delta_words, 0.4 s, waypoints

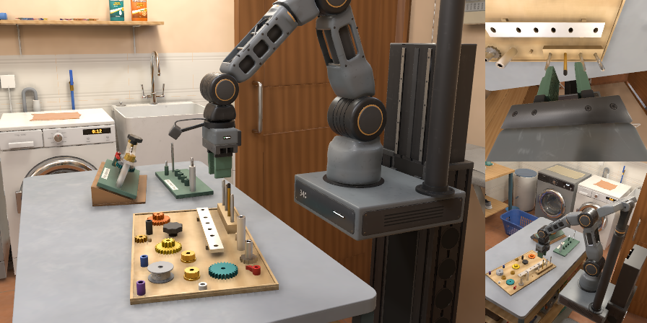R -53 297 1110, -1 100 1, -38 -1 93, 30. Base. Camera 439, 0 24 97, 100 0 0

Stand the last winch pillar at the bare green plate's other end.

R right 47 down 27 near 135 cw 1 B500500500
